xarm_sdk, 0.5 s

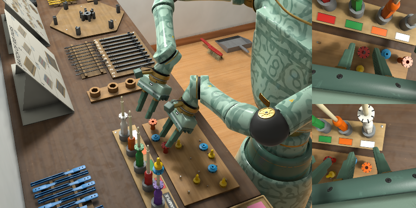R 554 -123 867, 47 16 -87, 33 -94 0, 39. L 522 -4 837, 50 0 -86, 1 -100 0, 39. Base. Camera 864 734 1706, -29 -69 -66, -92 38 0
right.set_servo_cartesian([554.3, -122.9, 867.2, -179.9, -30.0, 19.1])
right.set_gripper_position(298)
left.set_servo_cartesian([521.7, -4.1, 837.2, 179.9, -30.2, 0.5])
left.set_gripper_position(299)
base.move(0.0, 0.0, 0.0)

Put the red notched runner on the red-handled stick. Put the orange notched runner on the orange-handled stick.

right.set_servo_cartesian([520.9, -129.4, 836.4, -180.2, -30.0, 37.4])
left.set_servo_cartesian([516.6, -7.2, 831.7, 179.9, -30.0, 0.4])
base.move(-0.1, 0.2, 0.0)
